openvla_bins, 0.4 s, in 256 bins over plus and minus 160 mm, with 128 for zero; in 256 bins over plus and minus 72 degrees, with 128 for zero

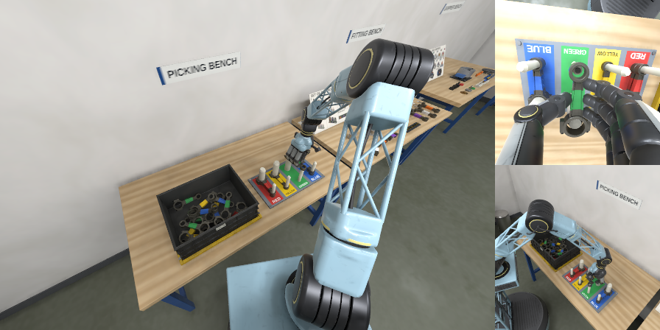R 285 -26 1041, -6 73 68, -84 33 -43, 17, tips 0 -21 176, 30 17 177, 0 19 178, -30 20 179. Base. Camera 1669, 0 -68 -73

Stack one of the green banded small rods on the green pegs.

128 151 153 128 128 128 3 128 128 128 128 128 128 128 128 128 128 128 128 128 128 128
